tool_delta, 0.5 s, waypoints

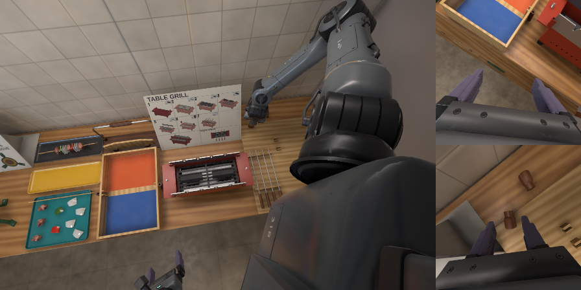R 179 836 468, 11 93 34, 95 0 -30, 50. L -180 751 -145, -24 84 49, 85 -6 52, 94. Base. Head -69 69. Camera 933, 0 93 36, 100 0 0

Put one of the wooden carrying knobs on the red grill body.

R475501563500503500500 L500500500 B500500500
